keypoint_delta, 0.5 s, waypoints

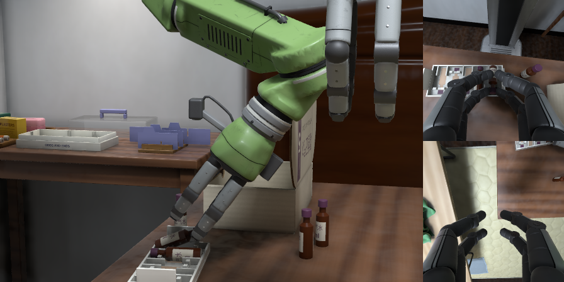R 127 56 564, 0 100 0, 27 0 96, 23, tips 18 -20 147, 18 19 146, -18 19 146, -18 -20 146. L -28 236 843, -58 81 10, 16 0 99, 1, tips 18 9 145, 18 -8 144, -18 -13 146, -18 12 146. Base. Camera 286, 0 16 99, 100 0 0

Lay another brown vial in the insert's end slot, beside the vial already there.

R499499501500501496502501504t500500500i500500500m500500500r500500500 L501510499501501506499501493t500505501i500495502m500501499r500500499 B500500500
